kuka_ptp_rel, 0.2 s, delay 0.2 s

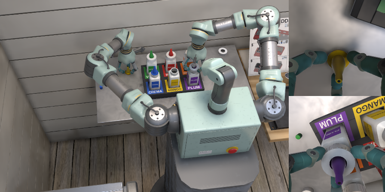R joints 116 14 -112 107 -93 81 -159, 433 -19 160, 1 0 -100, 77 63 1, 41, tips 0 -27 146, 26 16 146, -25 13 145. L joints 94 41 -112 80 -108 85 -119, 568 303 27, 0 0 -100, -66 -75 0, 34, tips 0 26 147, 21 -12 146, -22 -13 147. Torso joints 396. Base. Camera -661 318 1497, 58 -5 -81, -11 -99 -2

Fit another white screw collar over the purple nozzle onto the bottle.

R: PTP_REL {A1 0.11, A2 -0.25, A3 -0.55, A4 0.05, A5 0.31, A6 -0.72, A7 20.12}
R: GRIP(25.9)
R: SET_thumb({thumb_x 0.0, thumb_y 7.8, thumb_z -5.5})
R: SET_index({index_x -9.7, index_y -5.5, index_z -8.5})
R: SET_middle({middle_x 9.2, middle_y -5.4, middle_z -8.1})
L: PTP_REL {A1 -0.13, A2 -0.01, A3 0.01, A4 -0.04, A5 -0.02, A6 -0.12, A7 0.05}
L: GRIP(34.8)
SET_torso({t1 1.1})
